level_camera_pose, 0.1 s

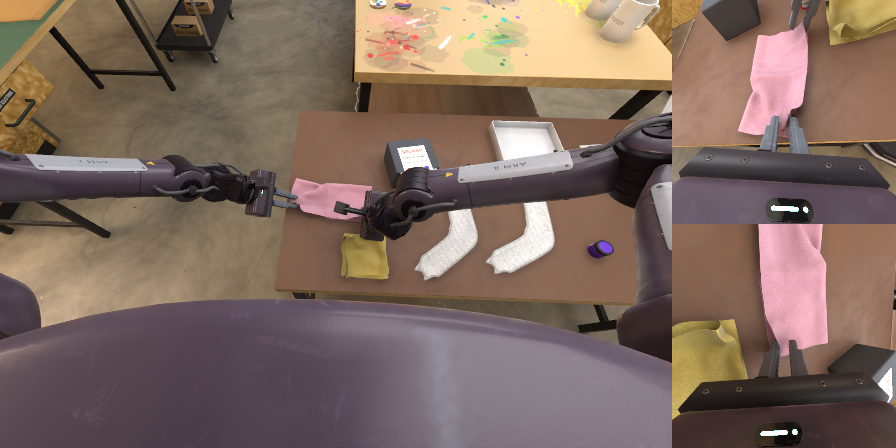R 77 635 348, -12 85 51, 13 -49 86, 14. L -119 635 387, 69 70 20, -10 37 -92, 14. Base. Camera 658, 0 89 45, 100 0 0
R519659337488585551513451586014 L470659347569570520490537408014 B500500500

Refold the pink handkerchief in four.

R519658337488585551513450586014 L470658347
